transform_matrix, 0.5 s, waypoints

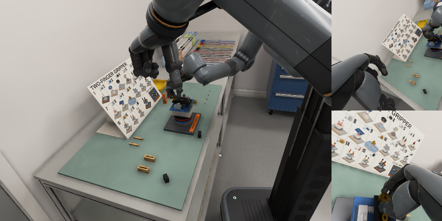R 486 -149 158, 3 -3 -100, 71 -70 4, 16, tips 16 30 123, 25 64 125, 6 61 124, -14 43 56. L 482 315 464, 0 0 -100, -70 71 0, 32, tips 17 -13 109, 27 -79 110, 6 -44 75, -13 -40 67. Base. Camera 425 713 660, 11 -83 -55, -99 -7 -9
right matrix: 0.704 0.710 0.027 0.486 0.711 -0.703 -0.028 -0.149 -0.001 0.039 -0.999 0.158; gripper: 0.016; thumb: 0.016 0.030 0.123; index: 0.025 0.064 0.125; middle: 0.006 0.061 0.124; ring: -0.014 0.043 0.056
left matrix: -0.714 -0.700 0.000 0.482 -0.700 0.714 -0.004 0.315 0.003 -0.002 -1.000 0.464; gripper: 0.032; thumb: 0.017 -0.013 0.109; index: 0.027 -0.079 0.110; middle: 0.006 -0.044 0.075; ring: -0.013 -0.040 0.067
base: 0.000 0.000 0.000

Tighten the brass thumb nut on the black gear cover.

right matrix: 0.704 0.710 0.026 0.486 0.710 -0.703 -0.029 -0.147 -0.002 0.039 -0.999 0.159; gripper: 0.023; thumb: 0.016 0.027 0.124; index: 0.025 0.067 0.125; middle: 0.006 0.065 0.125; ring: -0.013 0.043 0.056
left matrix: -0.714 -0.700 -0.001 0.482 -0.700 0.714 -0.005 0.316 0.004 -0.003 -1.000 0.464
